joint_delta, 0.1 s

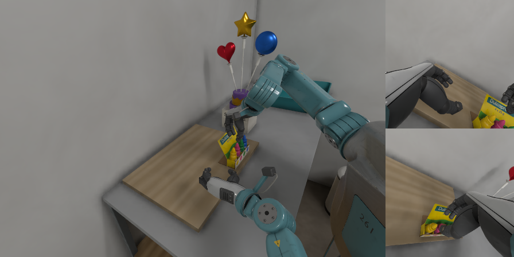R joints 162 63 -123 131 91 -114 126, 415 -362 166, 0 -1 -100, 31 -95 1, 27, tips 15 26 124, 24 68 126, 6 68 125. L joints 89 8 -82 103 21 -41 135, 495 -225 126, -13 -94 -33, -99 14 0, 52, tips 15 -14 124, 21 -80 126, 4 -80 125. Torso joints 175. Base. Camera 575 215 555, -2 -86 -51, -100 6 -7

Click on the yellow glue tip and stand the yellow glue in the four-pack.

done
